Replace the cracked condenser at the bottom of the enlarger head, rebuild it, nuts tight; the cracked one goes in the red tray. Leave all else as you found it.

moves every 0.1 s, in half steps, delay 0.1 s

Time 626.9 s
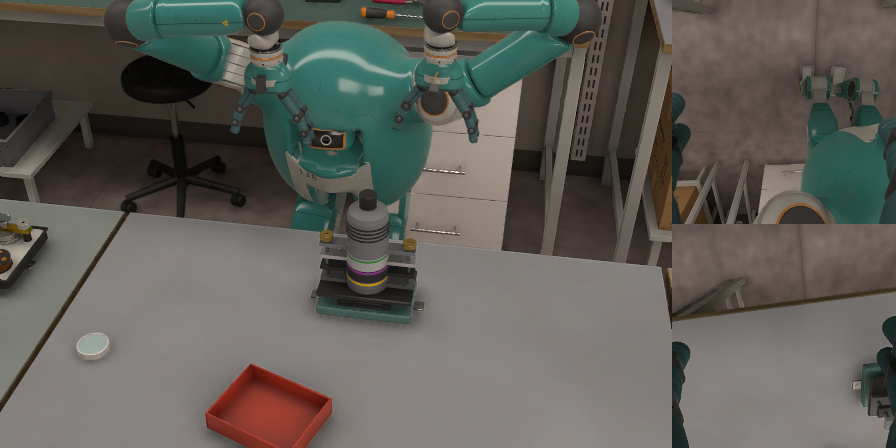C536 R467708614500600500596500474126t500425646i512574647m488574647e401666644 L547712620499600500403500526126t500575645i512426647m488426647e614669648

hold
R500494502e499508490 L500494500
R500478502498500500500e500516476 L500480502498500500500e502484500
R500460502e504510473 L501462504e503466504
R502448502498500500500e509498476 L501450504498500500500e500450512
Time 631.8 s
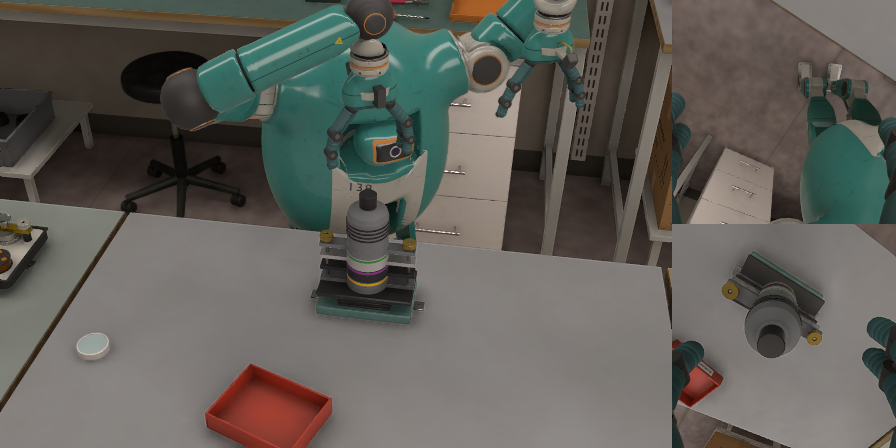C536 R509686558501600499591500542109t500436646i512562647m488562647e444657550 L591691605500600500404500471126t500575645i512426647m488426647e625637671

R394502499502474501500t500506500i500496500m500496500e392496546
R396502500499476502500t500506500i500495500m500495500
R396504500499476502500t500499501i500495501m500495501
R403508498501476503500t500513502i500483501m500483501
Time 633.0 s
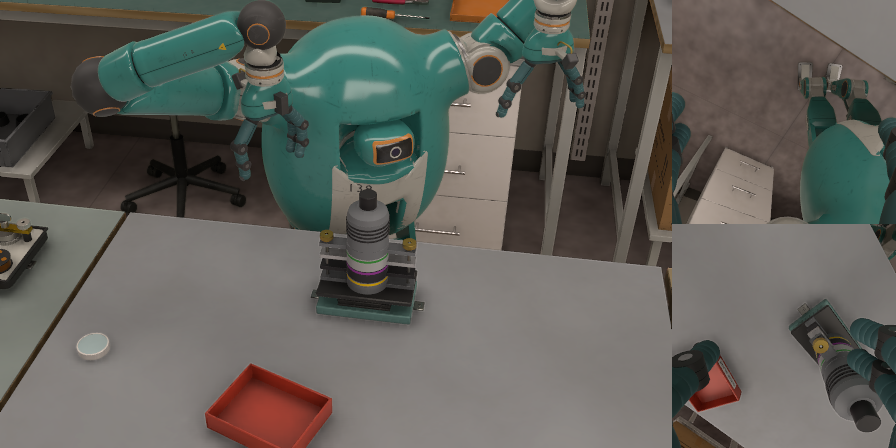C536 R472689558500600500573500569089t500446645i512552646m488552646e405661569 L591690605500600500404500471126t500575645i512426647m488426647e625638671

E451533
E421554
E404565
E409562
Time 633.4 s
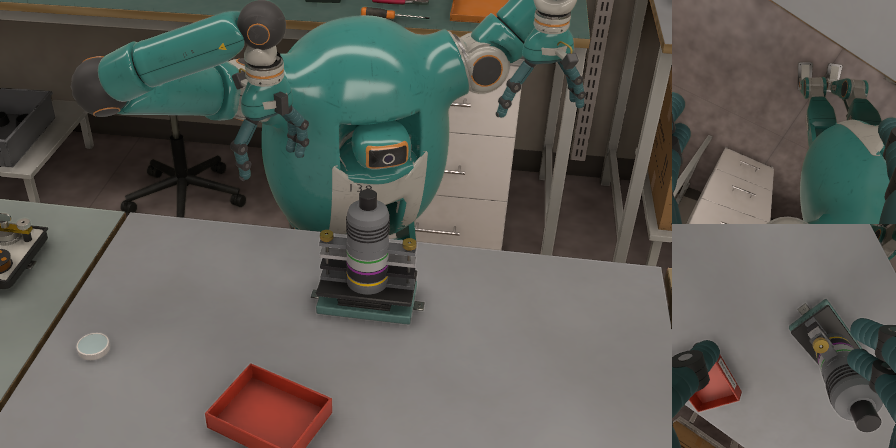C536 R472689558500600500573500569089t500446645i512552646m488552646e405661569 L591690605500600500404500471126t500575645i512426647m488426647e625638671

E435544
hold
hold
hold
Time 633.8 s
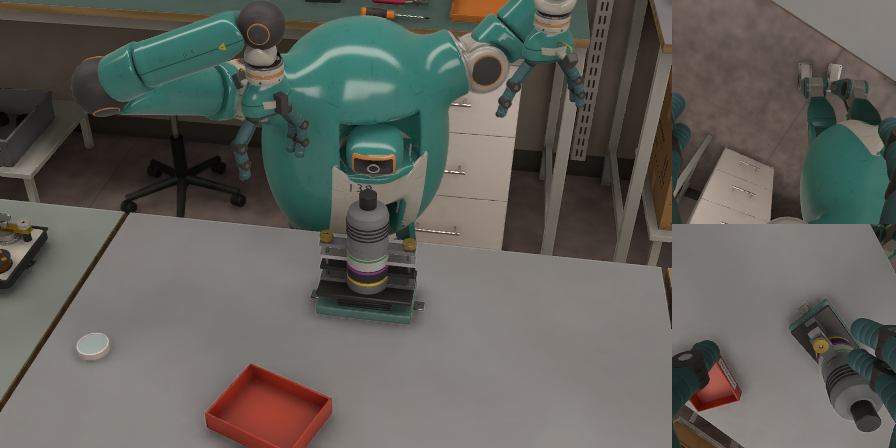C536 R472689558500600500573500569089t500446645i512552646m488552646e405661569 L591690605500600500404500471126t500575645i512426647m488426647e625638671

hold
hold
hold
R506508499500492500500t500505500i500498500m500498500 L504512498495500507500t500498500i500502500m500502500
R514520501500484500500t500513500i500490500m500490500 L506526495487500513500t500490500i500510500m500510500
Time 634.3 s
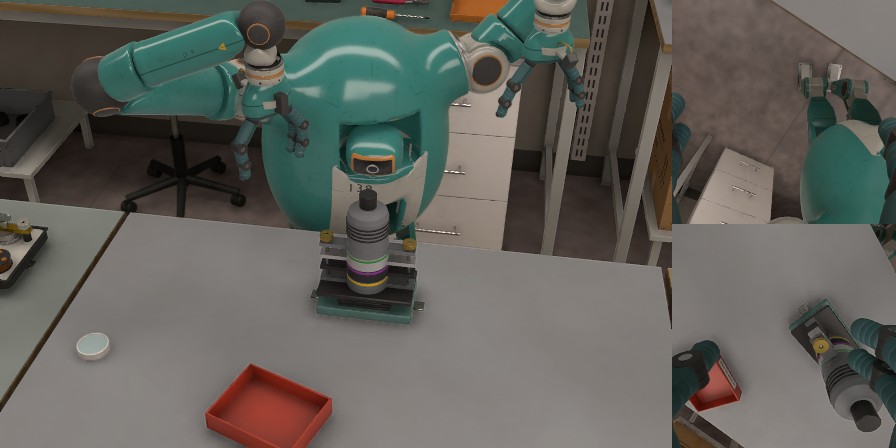C536 R472689558500600500572500569089t500446645i512552646m488552646e405661569 L591691605499600499404499471126t500575645i512426647m488426647e625638671

R526546501500474500500t500513500i500488500m500488500e505510489 L509542493480500520500t500488500i500512500m500512500
R534570502500468500500t500499500i500499500m500499500 L513550491477502527500t500489500i500511500m500511500
R536582502500468500500t500506500i500494500m500494500 L511554489477504527500t500492500i500511500m500511500
R536582500500470498500t500495500i500496500m500496500 L509554487478504524500t500494500i500511500m500511500e574678474
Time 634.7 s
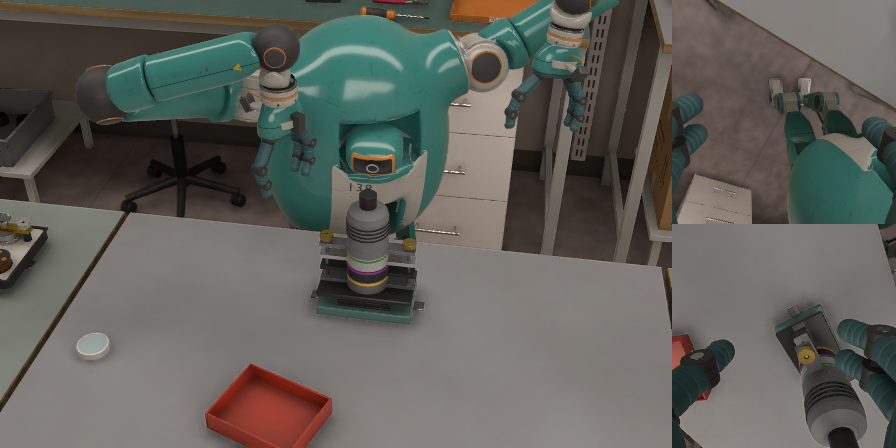C536 R478701559499600500557500582073t500455646i512545647m488545647e407663566 L593700603482597485406479474106t500562646i512439647m488439647e640656673

R528568499500474498500t500500499 L504554479476502525500t500495500i500511500m500511500e546666481
R516552502500480500500t500501500i500499500m500499500 L499556474477500527500t500494500i500511500m500511500
R508532503500488500500t500520498i500488499m500488499 L485548453482496520500t500493500i500511500m500511500e509586489
Rt500505500i500499500m500499500 L471532431489488509500t500492500i500510500m500510500e504494476
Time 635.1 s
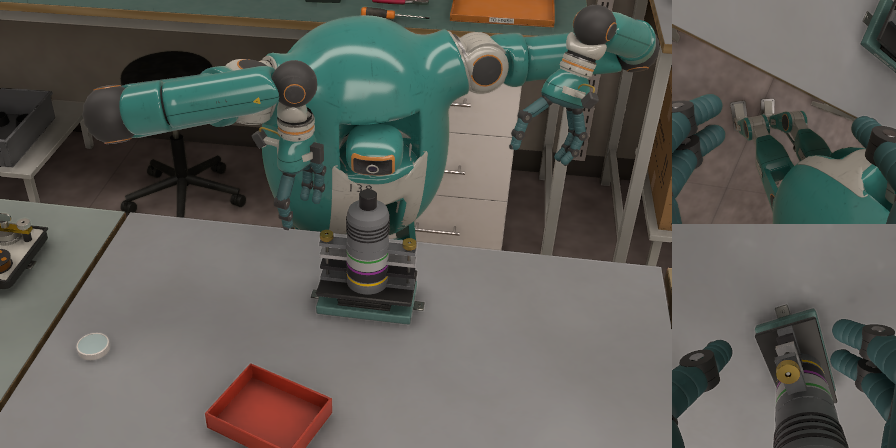C536 R483715559499600500542500591067t500456645i512540647m488540647e410669561 L592712597464588469412457481086t500555646i512452647m488452647e651694668

Rt500513498i500490499m500490499 L467514431496486502500t500492500i500504500m500504500e499436466
Rt500493500i500504500m500504500 L475500452502486498500t500491500i500504500m500504500
L485494467504488496500t500491500e495438468
L487492473504490496500t500498499i500505499m500505499e496460462
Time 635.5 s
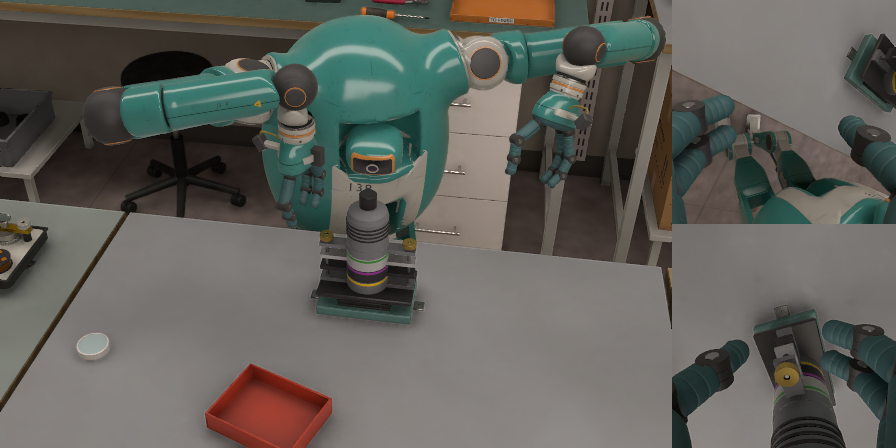C536 R483715559500600500541500591052t500465645i512535646m488535646e410670561 L586714584466587464414456474069t500545646i512459647m488459647e651686662

Rt500497501 L487492475506490497500t500484497i500516497m500516497e499492450
L485490473506490497500t500496500i500504500m500504500
L485492471506490495500t500499501i500496501m500496501
L478494460510488495500t500505501
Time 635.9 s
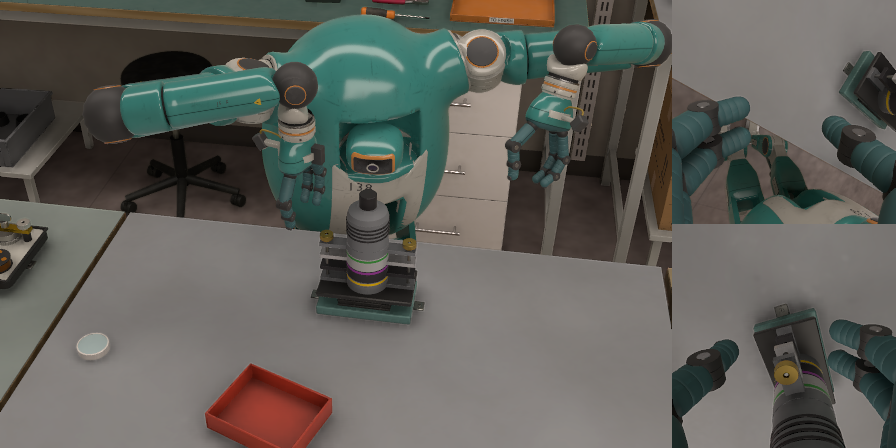C536 R483715559500600500541500591062t500460646i512538646m488538646e410669561 L583712579471590466415460466050t500536645i512468646m488468646e651683651

L463484437513482491500
R500500498 L451478419519476488500
L442476407521472488500
L440474406523472488500e412454366
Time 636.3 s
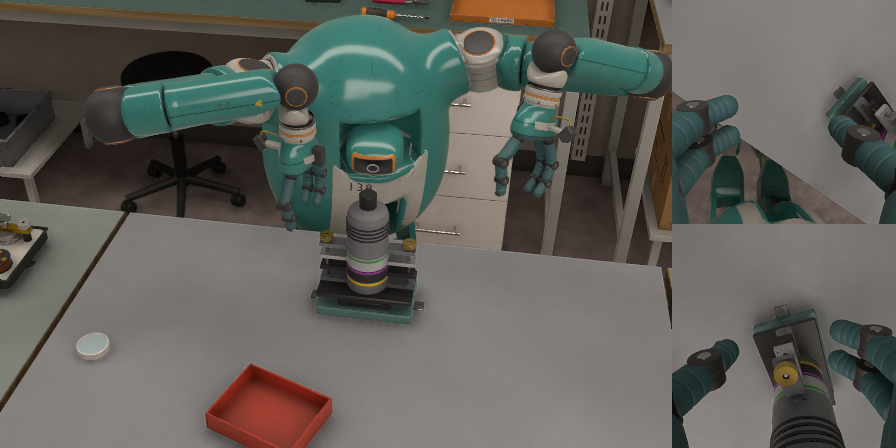C536 R483715559500600500541500591062t500460646i512538646m488538646e410670561 L574709564483595473419471449061t500540646i512461647m488461647e644685622

L440474406523474490500e407428395
L442474405523474490500e401416418
L444474405521474492500e390426427
L449476411519478494500e387438439
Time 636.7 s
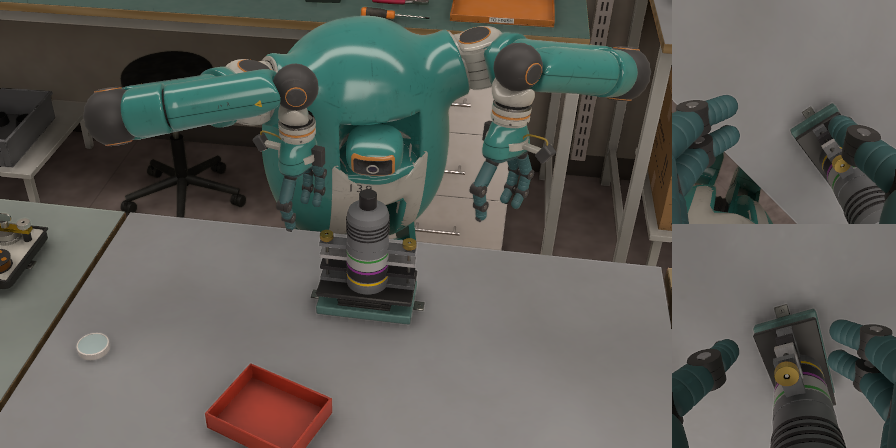C536 R483715559500600500541501591062t500460646i512538646m488538646e410670561 L562704544496599489429490430061t500540646i512461647m488461647e623672597

L459482430516484496500e403454458
L473488453510488499500e431470475
L488494477504494502500e467486491
hold
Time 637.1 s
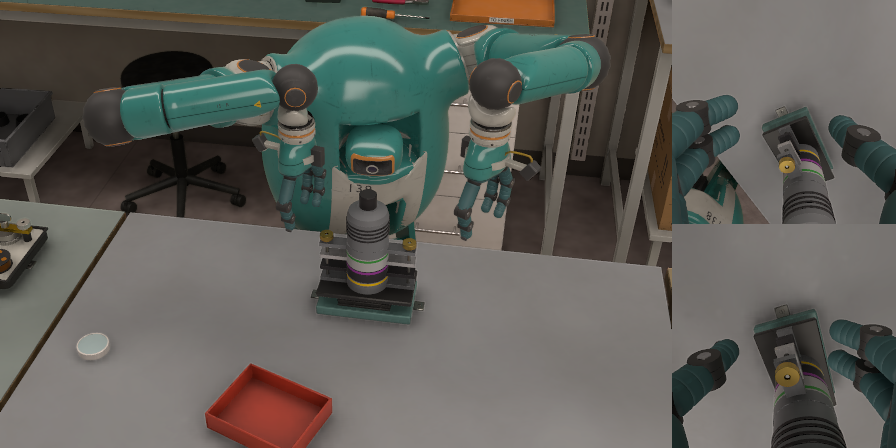C536 R483715558500600500541500591062t500460646i512538646m488538646e410670561 L554700531501600501438501421061t500540646i512461647m488461647e602662587

hold
hold
hold
hold
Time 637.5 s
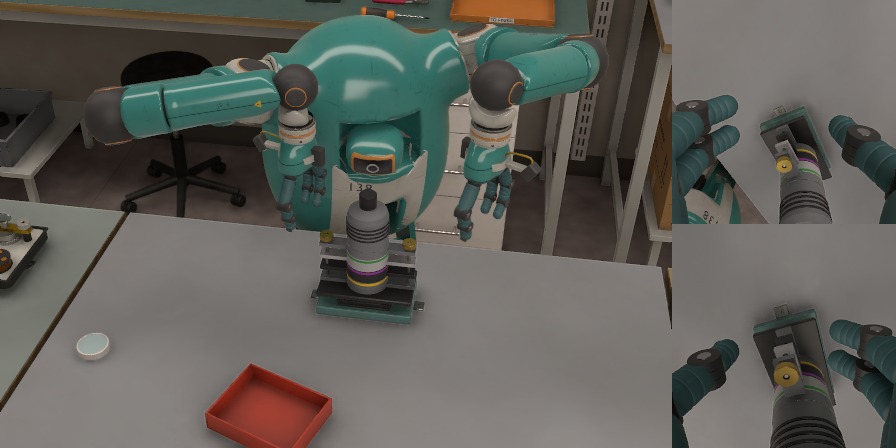C536 R483715559500600500541500591062t500460646i512538646m488538646e410670561 L554700531500600500438500421061t500540646i512461647m488461647e601661587

L500498500
hold
hold
R517504492t500502500i500498501m500498501 L485510512t500498500i500502500m500502500
R535508484t500510500i500490501m500490501 L468522523t500490500i500510500m500510500
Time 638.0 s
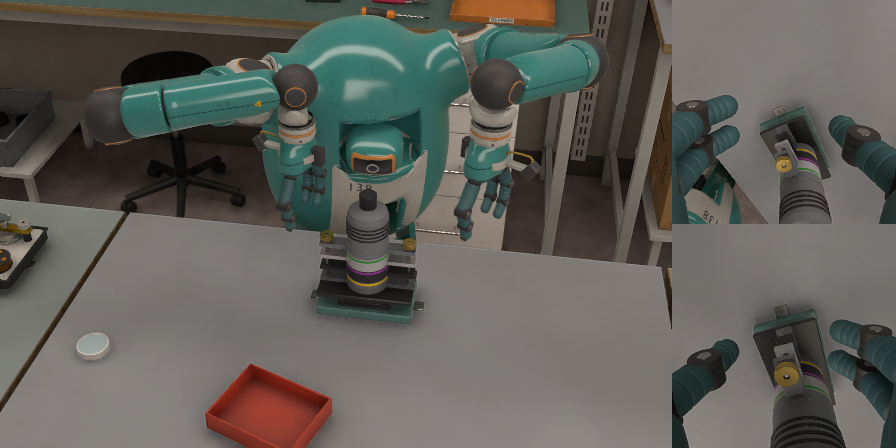C536 R483715559500600500541500591062t500460646i512538646m488538646e410670561 L554700531500600500438500421061t500540646i512461647m488461647e601661587

R546516479t500512499i500488500m500488500 L451536533t500488500i500512500m500512500
R548522479t500512500i500488500m500488500 L438544541t500488500i500512500m500512500
R533528487t500511498i500492498m500492498 L430550545t500490497i500508498m500508498
R514530495t500502500i500497500m500497500 L430550547t500497500i500503500m500503500
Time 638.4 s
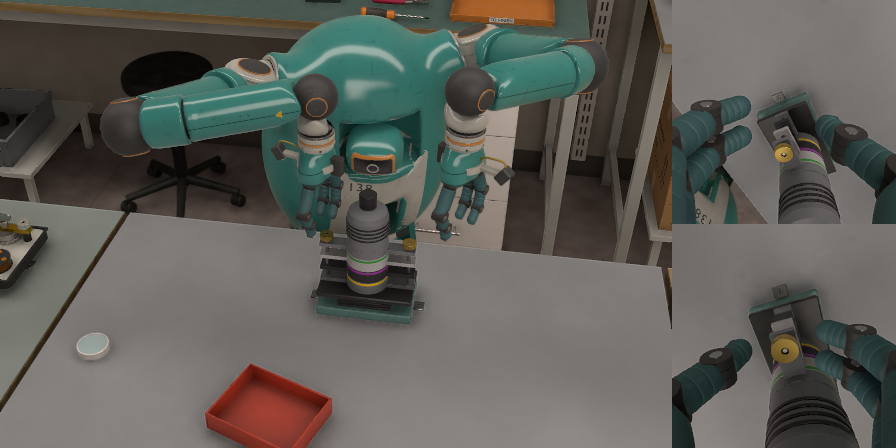C536 R492718555499600500541500591040t500471645i512528647m488528647e419672554 L544707538500600500438500422040t500529646i512471647m488471647e601663586

R502520500t500509497i500492498m500492498 L436548545t500489497i500509498m500509498
Rt500499501i500500501m500500501 L447548536t500479493i500517495m500517495
L468546521t500502501i500499500m500499500
Ri500503501m500503501 L489540509i500494502m500494502
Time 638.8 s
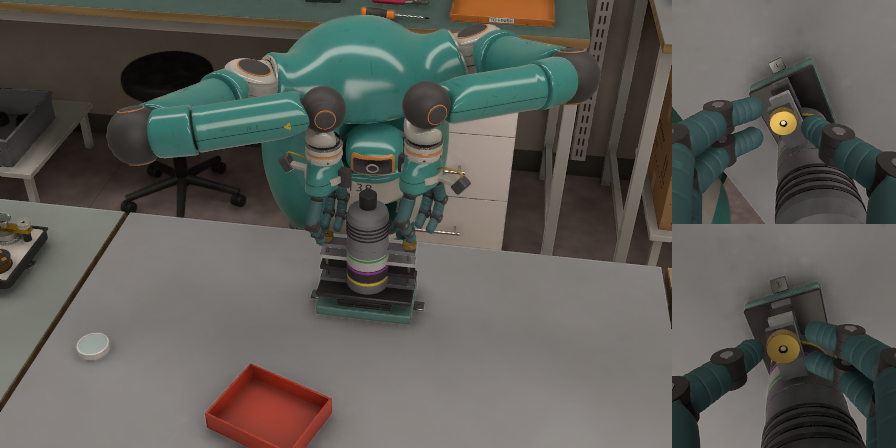C536 R494723554499600500541500591026t500478644i512522646m488522646e421674553 L530718547500600500438500422018t500516643i512481645m488481645e597667584

L498522502500500500500
Rt500499500
L498500500
hold
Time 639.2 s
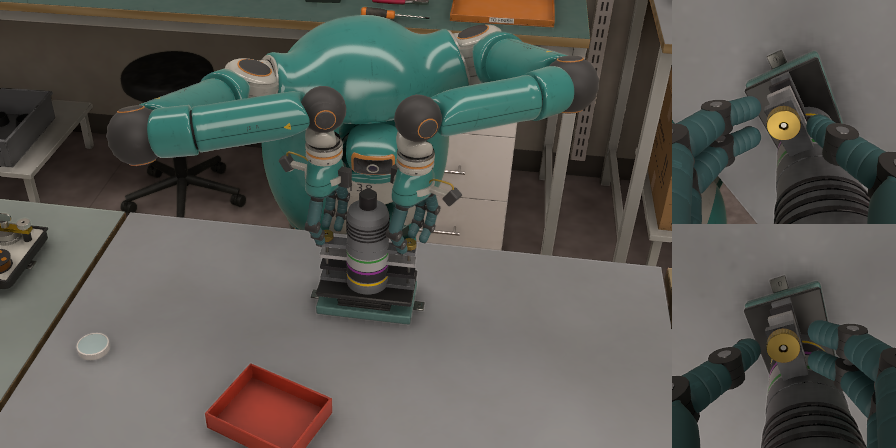C536 R494723554500600500541500591033t500475646i512524647m488524647e420674553 L529724549500600500438500422031t500525645i512476647m488476647e597669583

hold
hold
L502500500
hold
L502502500
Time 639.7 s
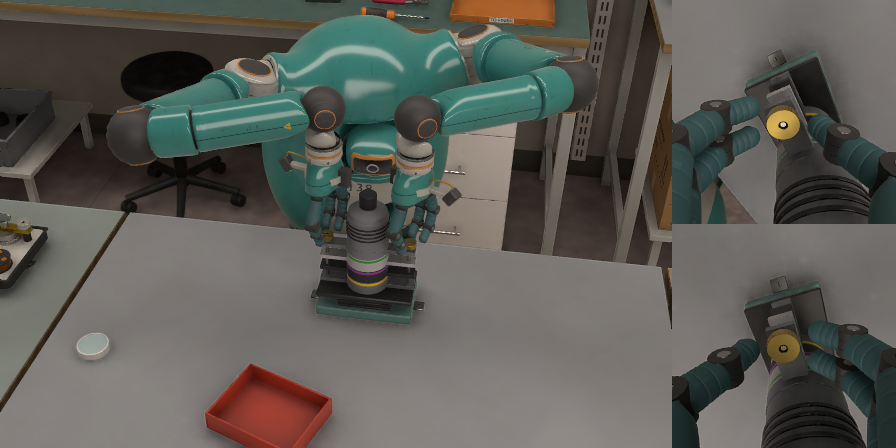C536 R494722554500600500541500591033t500474645i512524647m488524647e420674553 L529724549500600500438500422032t500525646i512476647m488476647e597669583

hold
hold
hold
R500504498t500508500i500491500m500491500 L498500500t500491500i500509500m500509500
R500508496t500512500i500488500m500488500 L496502500t500488500i500512500m500512500
